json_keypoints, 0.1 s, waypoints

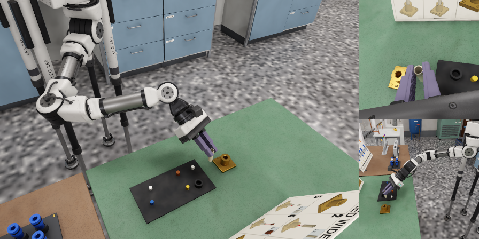R 883 9 897, 78 8 -62, 10 -99 0, 13. Camera 1162 -434 1496, -51 54 -68, 71 70 3
{"arm": {"points": [788.8, -0.6, 970.8, 881.0, 25.1, 896.7, 884.4, -7.6, 896.8]}}

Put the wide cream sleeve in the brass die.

{"arm": {"points": [788.1, 1.8, 968.8, 880.9, 21.8, 894.7, 883.1, 1.7, 894.8]}}
